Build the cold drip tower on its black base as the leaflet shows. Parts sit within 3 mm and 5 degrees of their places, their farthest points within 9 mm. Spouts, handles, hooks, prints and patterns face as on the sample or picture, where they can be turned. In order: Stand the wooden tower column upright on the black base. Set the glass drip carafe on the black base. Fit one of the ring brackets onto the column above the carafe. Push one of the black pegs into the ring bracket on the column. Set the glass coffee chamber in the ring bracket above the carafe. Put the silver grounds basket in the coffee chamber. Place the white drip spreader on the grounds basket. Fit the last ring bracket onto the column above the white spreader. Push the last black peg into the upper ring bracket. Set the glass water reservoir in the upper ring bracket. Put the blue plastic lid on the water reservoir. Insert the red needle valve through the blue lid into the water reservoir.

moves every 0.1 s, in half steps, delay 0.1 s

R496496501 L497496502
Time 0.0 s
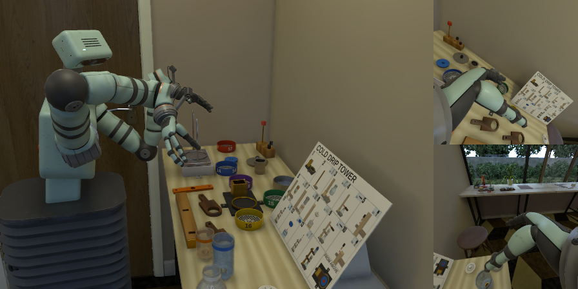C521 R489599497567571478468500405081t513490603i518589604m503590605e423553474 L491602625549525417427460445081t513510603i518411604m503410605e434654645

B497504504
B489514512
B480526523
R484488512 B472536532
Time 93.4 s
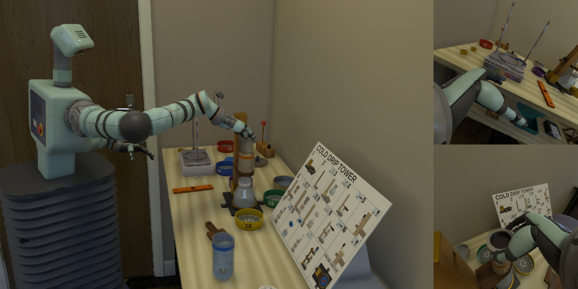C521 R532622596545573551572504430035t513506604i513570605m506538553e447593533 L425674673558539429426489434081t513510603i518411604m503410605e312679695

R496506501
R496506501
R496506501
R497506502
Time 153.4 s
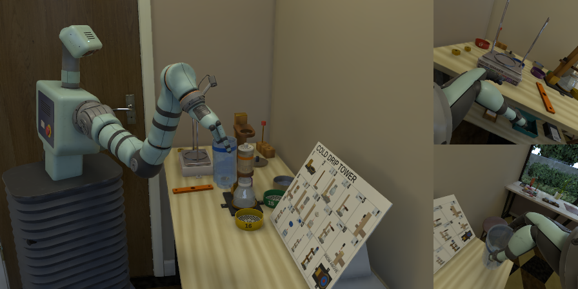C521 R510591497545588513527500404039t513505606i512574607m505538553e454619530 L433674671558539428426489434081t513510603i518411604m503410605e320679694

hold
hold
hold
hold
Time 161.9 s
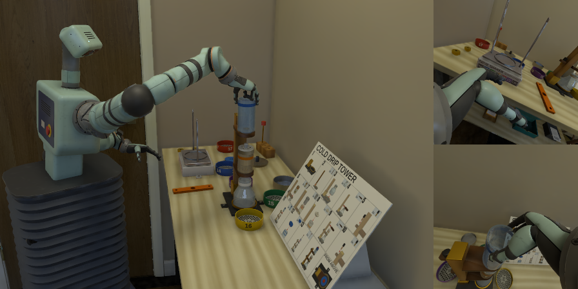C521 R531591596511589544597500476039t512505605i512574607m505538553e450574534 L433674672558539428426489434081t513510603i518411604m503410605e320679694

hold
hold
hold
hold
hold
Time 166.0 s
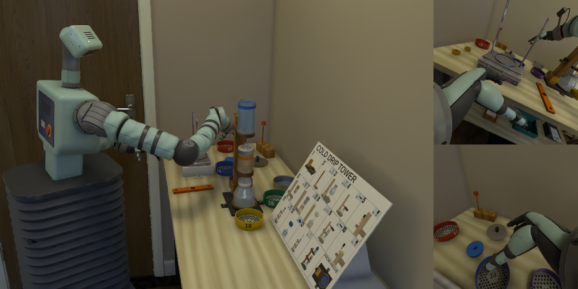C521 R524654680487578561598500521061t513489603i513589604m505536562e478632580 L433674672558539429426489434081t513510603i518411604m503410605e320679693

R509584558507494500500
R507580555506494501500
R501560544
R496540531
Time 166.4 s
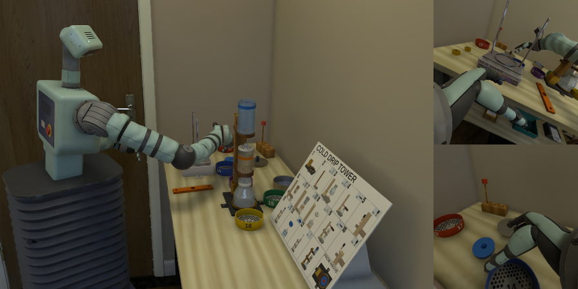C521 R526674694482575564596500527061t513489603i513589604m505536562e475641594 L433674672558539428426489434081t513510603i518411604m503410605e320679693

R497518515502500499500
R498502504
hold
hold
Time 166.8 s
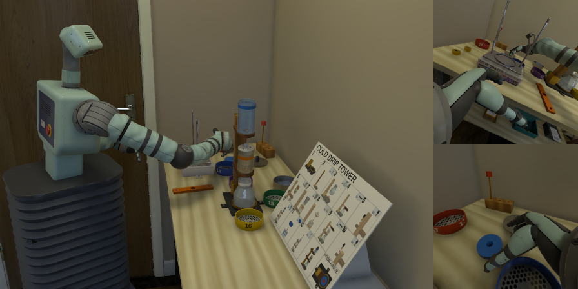C521 R526680698482574564596500528061t513489603i513589604m505536562e473642600 L433674672558539428426489434081t513510603i518411604m503410605e320679693

hold
hold
R500498497
hold
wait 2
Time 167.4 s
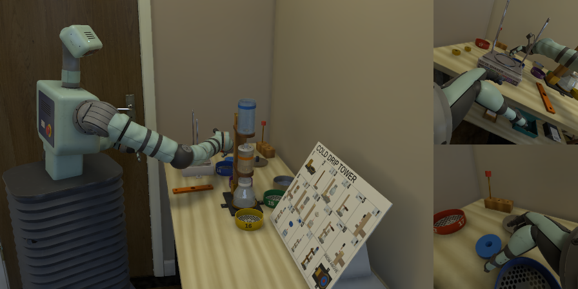C521 R526680698482574564596500528061t513489603i513589604m505536562e473642600 L433674672558539428426489434081t513510603i518411604m503410605e320679693

R496508511t500505501i500495501
R493520523
R489526529t500506501
R489528529500502500500i500496501
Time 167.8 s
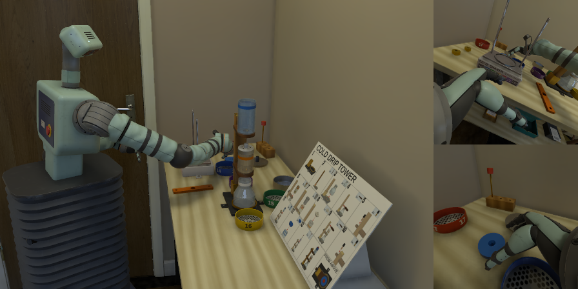C521 R525683701482574564596500528055t513493604i513584605m505536562e472643603 L433674672558539428426489434081t513510603i518411604m503410605e320679693

R491524522
R492518516t500502500
R494508509t500500501
Rt500502501i500495501m500500499
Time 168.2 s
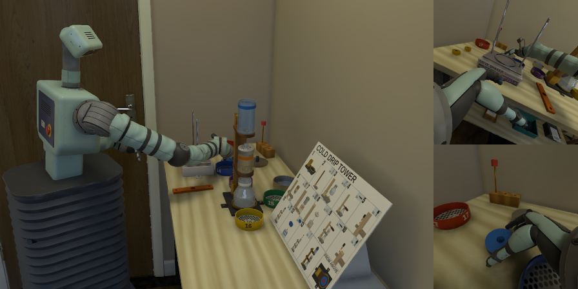C521 R524689706482574564596500527049t513497605i513581606m505536562e470644609 L433674672558539428426489434081t513510603i518411604m503410605e320679693

Rt499499499i499500499m500501500
Rt499500500i499500500m500501500
Rt500505501i500495501m500500499
Rt500500499i500499499m500499500
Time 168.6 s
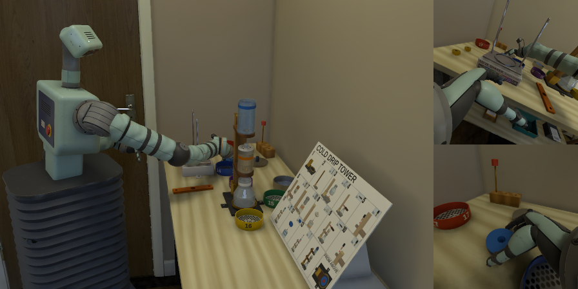C521 R524689706482574564596500527049t512497605i513580606m505537562e469644610 L433674672558539428426489434081t513510603i518411604m503410605e320679693

Rt500501499i500499499
Ri500501499m500500501
Rt500502500i500496500
Rt500504500
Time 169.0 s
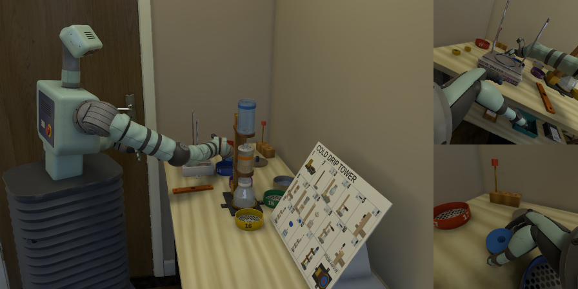C521 R524689706482574564596500527046t513499605i513577605m505536562e469644610 L433674672558539428426489434081t513510603i518411604m503410605e320679693

Rt500504500i500496500
Ri500496500
Rt500499500i500499500
Rt500506501i500494500m500500499
Rt501513501i501488500m500500497
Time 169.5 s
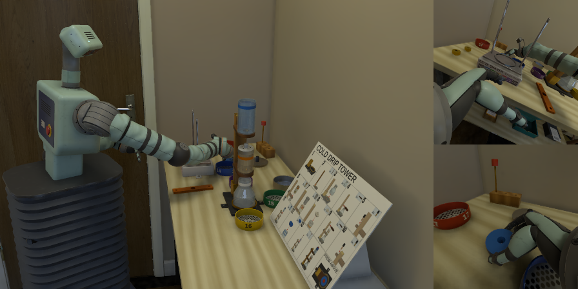C521 R524689706482574564596500527041t512501605i513573606m505537562e469644610 L433674672558539428426489434081t513510603i518411604m503410605e320679693

Rt501516500i501486499
Rt501514500m500500497
Rt501514500i501486499m500500497
hold
Rm500500497
R498492497
R498472494
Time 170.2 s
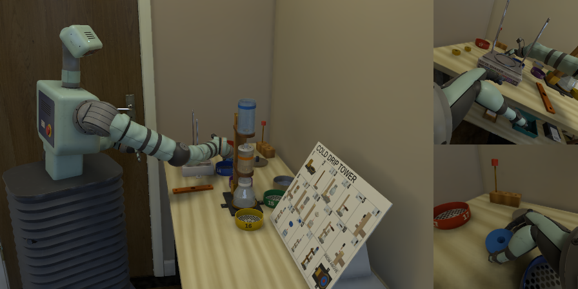C521 R524689706482574564596500527038t513503605i513572606m505537557e469644610 L433674672558539428426489434081t513510603i518411604m503410605e320679693

R499448488500502500500m500500498
R500430467497506500500
R500420444494510499500e523484437
R502416433494514499500m500501498e523478432
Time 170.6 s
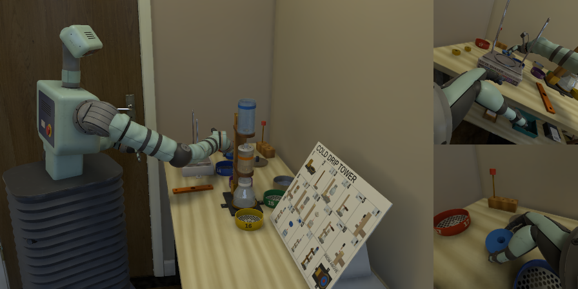C521 R524680703484575564597500525038t513503605i513572606m505537554e472643604 L433674672558539428426489434081t513510603i518411604m503410605e320679693

R501416429494514499500
R503414428493514500500
R503414428493514500500
R504414429496514501500
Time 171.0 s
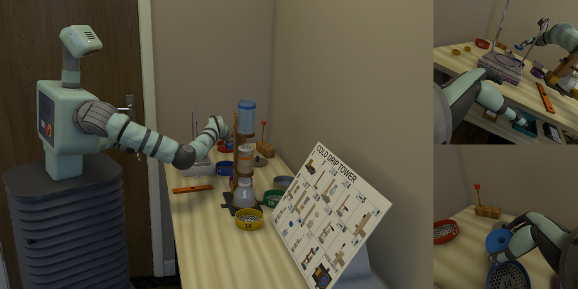C521 R525662688491578562599500514039t513503605i513572606m505538553e476638589 L433674672558539428426489434081t513510603i518411604m503410605e320679693

R502412430498512501500
R502410430498512501500
R503410432498512501500
R505410434500512500500
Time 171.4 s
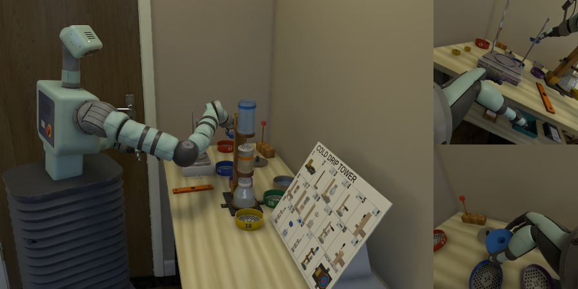C521 R527644672497579561600500504039t513503605i513572606m505538553e479630577 L433674672558539428426489434081t513510603i518411604m503410605e320679693

R505410434501512502500
R505408434501512502500
R503408435501512502500
R502408433503512500500
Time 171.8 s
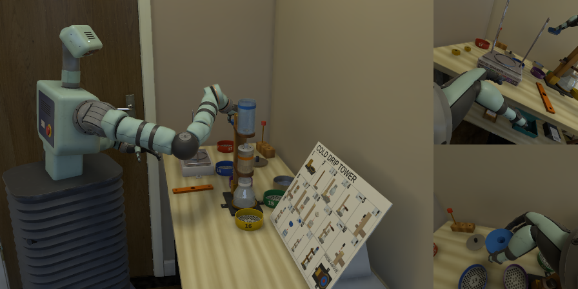C521 R528625657503579562600501494039t513503605i513571606m505538553e479619567 L433674672558539428426489434081t513510603i518411604m503410605e320679693

R503410432503512500500
R502412430502512499500
R502414430502512499500
R501418426503514500500
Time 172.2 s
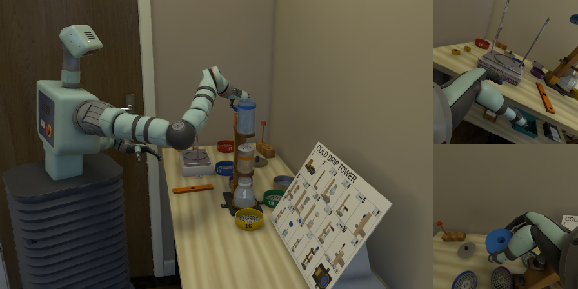C521 R530606642509577563599501485039t513503605i513572606m505538553e477607557 L433674671558539428426489434081t513510603i518411604m503410605e320679693

R500422422503516500500
R500428417504516499500
R500436412504518499500
R498448406503522500500
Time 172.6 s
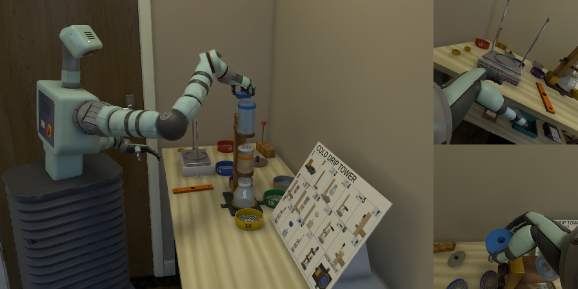C521 R531589625516576564597502474039t513503605i513571606m505538553e471596547 L433674672558539428426489434081t513510603i518411604m503410605e320679693

R496458400503524500500e433446443
R494466404503522498500e445470454
R493474412502520496500e475520471
R496498435502516499500e502554486
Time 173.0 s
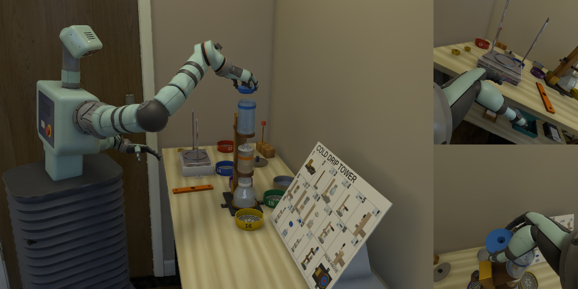C521 R531580604527573562591502459039t513503605i513572606m505538553e458586536 L433674671558539428426489434081t513510603i518411604m503410605e320680694

R499522463e507554492
R499520486500504500500e501532494
Re503512500
hold
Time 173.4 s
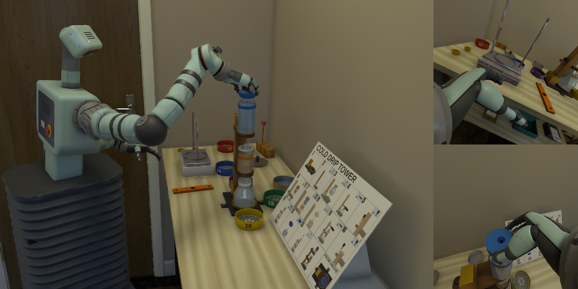C521 R532582594532573561588502452039t513503605i513572606m505538553e458596534 L433675671558539428426489434081t513510603i518411604m503410605e320680694

hold
hold
hold
R498498501
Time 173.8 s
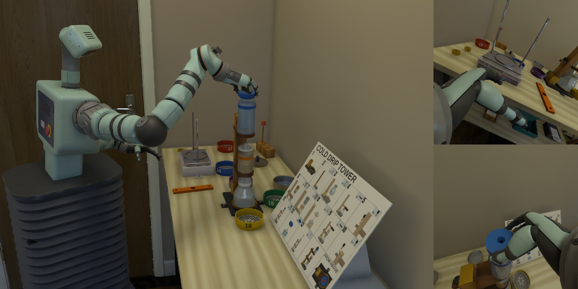C521 R531582594532573561588502452039t513503605i513572606m505538553e459596534 L433674672558539428426489434081t513510603i518411604m503410605e320679694

hold
hold
hold
R494500502
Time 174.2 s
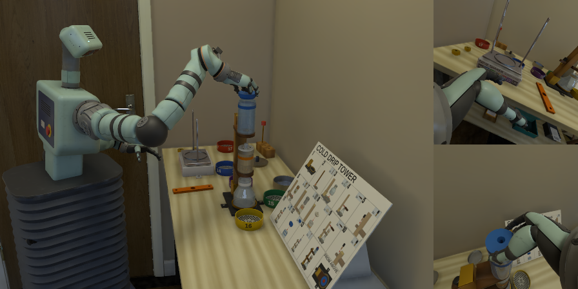C521 R532583594532573561588502452039t513503605i513572606m505538553e459596534 L433674672558539428426489434081t513510603i518411604m503410605e320679694

R494504502
R496506501
R496506501
R496506501
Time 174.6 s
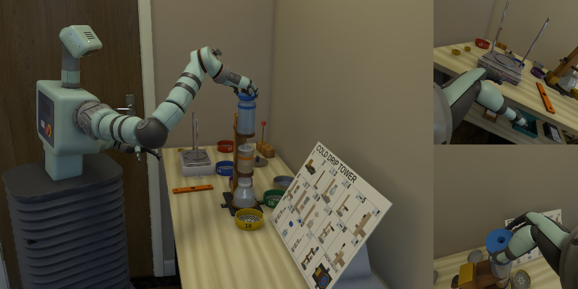C521 R531584594532573561588502452039t513503605i513572606m505538553e459598534 L433674671558539428426489434081t513510603i518411604m503410605e320679694

R496506501
R496506501
R497506502
R497502502
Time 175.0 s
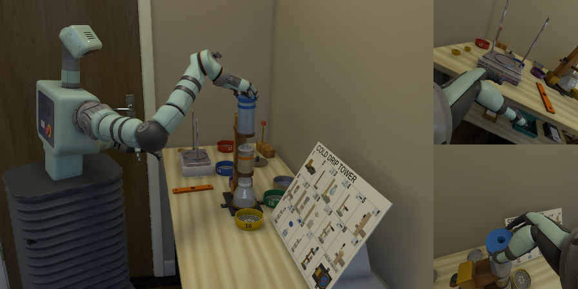C521 R531587594532573561588502452039t513503605i513572606m505538553e459600533 L433674671558539428426489434081t513510603i518411604m503410605e320679694

R496498501
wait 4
R496496501t500508500i500492500
Rt500501500i500499500
R496494501t500499500i500501500
Rt500498500i500501500
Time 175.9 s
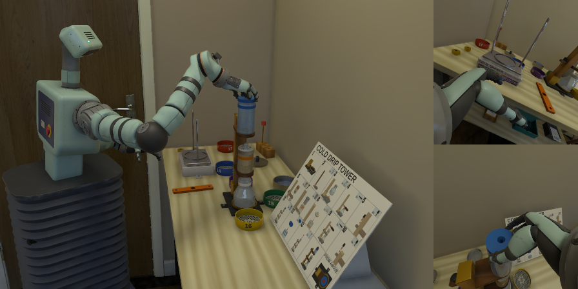C521 R531587594532573561588502452040t513503605i513573606m505538553e459601533 L433674671558539428426489434081t513510603i518411604m503410605e320679694

R494496499t500498500i500501500
R493492498t500497500i500502500
R491480492t500493500i500510500m500499503
R488466484i500511500m500499506
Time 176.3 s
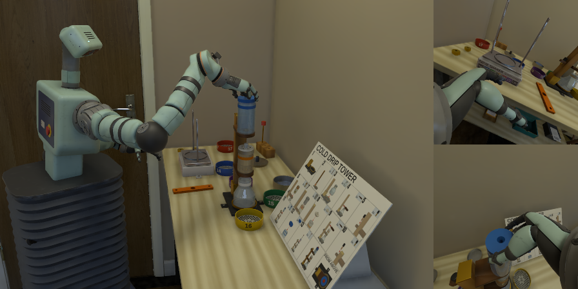C521 R531587594532573561588502452044t512500605i513575606m505538553e459601533 L433674672558539428426489434081t513510603i518411604m503410605e320679694

R485462481t500497499i500506499m500498506
R487466483m500500505
R493480490m500500504
Rt500499500
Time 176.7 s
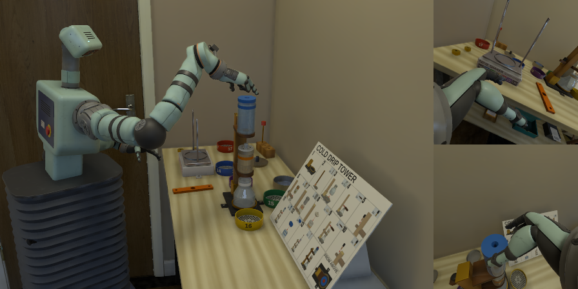C521 R529579590532573561588502452051t512495604i513581606m505536559e458598533 L433674671558539428426489434081t513510603i518411604m503410605e320679694

Rm500500502
R496496501
hold
Re512514509
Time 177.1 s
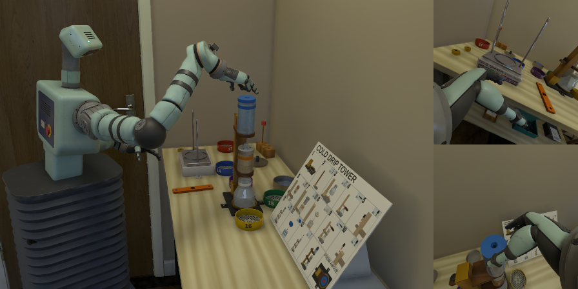C521 R529579590532573561588502452052t512494604i513581606m505536562e458597533 L433674672558539428426489434081t513510603i518411604m503410605e320679694

Re527532519
Re532538529
Re533540533
Re527530529
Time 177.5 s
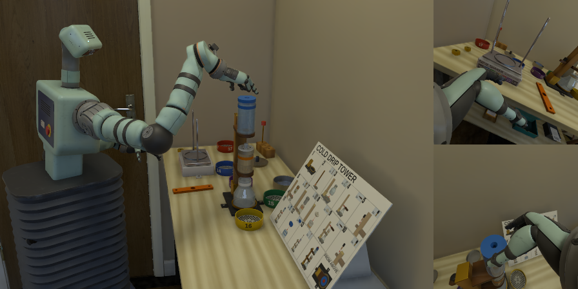C521 R529579590532573561588502452052t512494604i513581606m505536562e462603536 L433674672558539428426489434081t513510603i518411604m503410605e320679694

hold
hold
hold
hold
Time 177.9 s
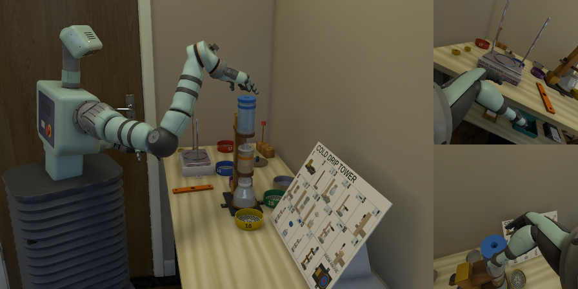C521 R529579590532573561588502452052t512494604i513581606m505536562e465607540 L433674672558539428426489434081t513510603i518411604m503410605e320680693

R498496504
R507490520
R519482538497498500500e515470519
R529474558497496500500e528464537 Le500500500
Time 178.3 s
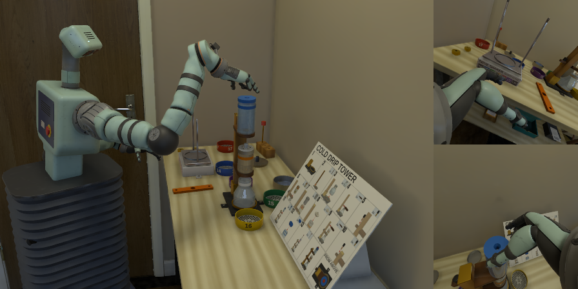C521 R530579593531573561588502452052t512494604i513581606m505536562e466605540 L433674671558539428426489434081t513510603i518411604m503410605e320679693

R535468572497494500500e538466554
R540468578497494500500e547476575
R542464581499494498500 Le500498500
R540464582499494498500
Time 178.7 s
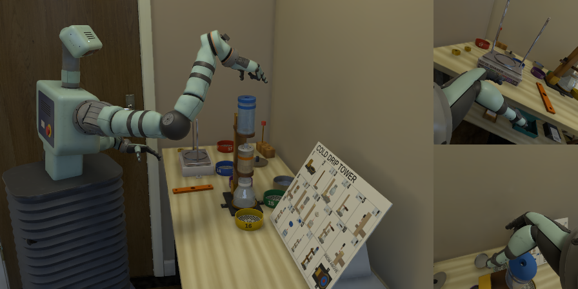C521 R538574606529575560589502455052t512494604i513581606m505536562e474598552 L433674672558539429426489434081t513510603i518411604m503410605e320679693

R538468582497494500500
R535462579498494497500
R533468573498496497500
R527474558498496497500
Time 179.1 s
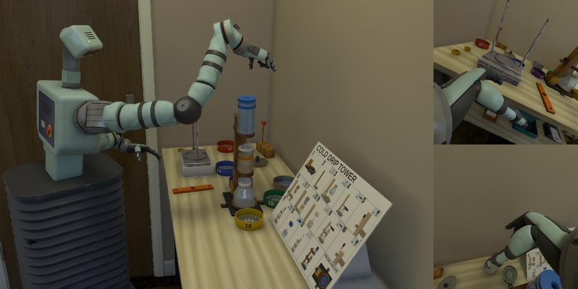C521 R548566625525576560592501460052t512494604i513581606m505536562e482592573 L433674672558539428426489434081t513510603i518411604m503410605e320679693

R516482541
R506490521
R499494506
R498496501500500500500
